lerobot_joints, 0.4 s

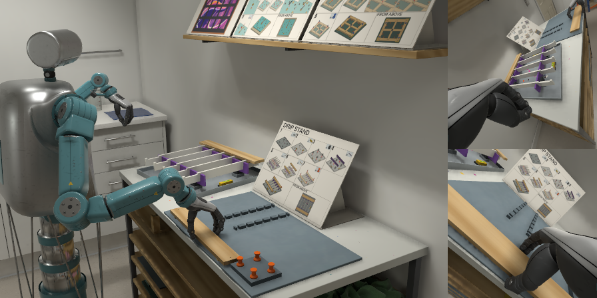R joints -22 31 41 115 49 -69 -10, 318 -517 28, 1 0 -100, 99 -15 1, 64, tips 15 7 124, 21 86 125, 4 86 125. L joints 34 55 -5 115 79 -90 -13, 442 313 213, 0 0 -100, -71 70 0, 0, tips 15 -44 123, 23 -49 125, 5 -49 124. Torso joints 356. Base. Camera -396 -1627 687, 56 78 -28, 81 -59 -2
{"right_j1.pos": -22.4, "right_j2.pos": 31.1, "right_j3.pos": 41.4, "right_j4.pos": 114.7, "right_j5.pos": 48.8, "right_j6.pos": -69.2, "right_j7.pos": -9.8, "right_grip.pos": 67, "right_thumb_x.pos": 15.3, "right_thumb_y.pos": 7.4, "right_thumb_z.pos": 124.4, "right_index_x.pos": 21.1, "right_index_y.pos": 86.3, "right_index_z.pos": 125.3, "right_middle_x.pos": 4.4, "right_middle_y.pos": 86.5, "right_middle_z.pos": 125.2, "left_j1.pos": 33.6, "left_j2.pos": 54.8, "left_j3.pos": -5.3, "left_j4.pos": 114.8, "left_j5.pos": 78.6, "left_j6.pos": -89.6, "left_j7.pos": -12.6, "left_grip.pos": 0, "left_thumb_x.pos": 14.5, "left_thumb_y.pos": -44.2, "left_thumb_z.pos": 122.9, "left_index_x.pos": 23.3, "left_index_y.pos": -48.5, "left_index_z.pos": 124.7, "left_middle_x.pos": 4.8, "left_middle_y.pos": -48.6, "left_middle_z.pos": 124.2, "t1.pos": 355.7, "forward.pos": 0.0, "left.pos": 0.0, "turn_left.pos": 0.0}

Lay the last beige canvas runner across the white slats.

{"right_j1.pos": -22.4, "right_j2.pos": 30.8, "right_j3.pos": 41.1, "right_j4.pos": 114.4, "right_j5.pos": 48.6, "right_j6.pos": -68.6, "right_j7.pos": -10.1, "right_grip.pos": 57, "right_thumb_x.pos": 15.3, "right_thumb_y.pos": 12.4, "right_thumb_z.pos": 124.4, "right_index_x.pos": 21.1, "right_index_y.pos": 81.2, "right_index_z.pos": 125.3, "right_middle_x.pos": 4.4, "right_middle_y.pos": 81.5, "right_middle_z.pos": 125.2, "left_j1.pos": 33.5, "left_j2.pos": 54.8, "left_j3.pos": -5.3, "left_j4.pos": 114.8, "left_j5.pos": 78.6, "left_j6.pos": -89.6, "left_j7.pos": -12.6, "left_grip.pos": 0, "left_thumb_x.pos": 17.5, "left_thumb_y.pos": -59.3, "left_thumb_z.pos": 116.4, "left_index_x.pos": 20.0, "left_index_y.pos": -37.1, "left_index_z.pos": 119.4, "left_middle_x.pos": 4.3, "left_middle_y.pos": -44.6, "left_middle_z.pos": 122.1, "t1.pos": 355.7, "forward.pos": 0.2, "left.pos": 0.2, "turn_left.pos": 0.0}
